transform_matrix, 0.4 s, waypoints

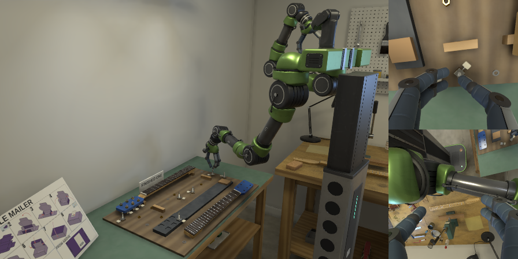R 222 -275 1647, -17 4 -98, 99 0 -17, 90, tips 0 -54 146, 12 53 147, -12 53 147. L 633 26 948, -8 2 -100, 100 -6 -8, 14, tips 0 16 145, 12 -15 146, -12 -15 146. Base. Camera -482 1393 1672, 66 -70 -27, -73 -68 1
right matrix: 0.004 0.985 -0.171 0.222 0.999 0.003 0.043 -0.275 0.043 -0.171 -0.984 1.647; gripper: 0.090; thumb: 0.000 -0.054 0.146; index: 0.012 0.053 0.147; middle: -0.012 0.053 0.147
left matrix: 0.059 0.995 -0.075 0.633 0.998 -0.058 0.016 0.026 0.012 -0.076 -0.997 0.948; gripper: 0.014; thumb: 0.000 0.016 0.145; index: 0.012 -0.015 0.146; middle: -0.012 -0.015 0.146
base: 0.000 0.000 0.000

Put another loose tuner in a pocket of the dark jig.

left matrix: 0.103 0.992 -0.068 0.642 0.995 -0.103 0.010 0.003 0.003 -0.069 -0.998 0.941; index: 0.012 -0.014 0.147; middle: -0.012 -0.014 0.146
